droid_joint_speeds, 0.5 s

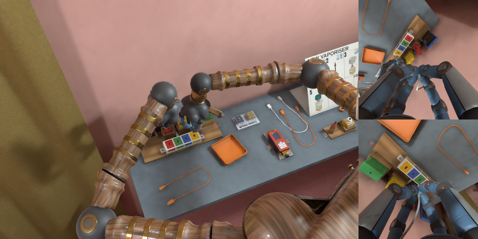R joints 17 74 -87 86 68 -83 -13, 738 75 202, 14 11 -98, 13 98 13, 2, tips 0 -10 178, 16 -1 178, 0 12 179, -13 -1 179. L joints 54 80 -78 118 68 -88 -46, 715 209 383, 41 -12 -90, 28 96 1, 7, tips 0 14 177, 8 0 177, 1 -13 177, -14 1 177. Torso joints 506. Base. Camera -44 514 1425, 54 -27 -80, -51 -86 -6

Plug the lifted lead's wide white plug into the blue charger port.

[-0.15, -0.04, -0.06, -0.37, 0.00, 0.12, -0.13, 1.00, 0.000, 0.000, 0.000, 0.000, 0.000, 0.000, 0.000, 0.000, 0.000, 0.000, 0.000, 0.000, 0.04, -0.06, -0.32, -0.34, -0.28, 0.25, -0.57, 1.00, 0.000, 0.000, 0.000, 0.000, 0.000, 0.000, 0.000, 0.000, 0.000, 0.000, 0.000, 0.000, 0.000, 0.000, 0.000, 0.000]
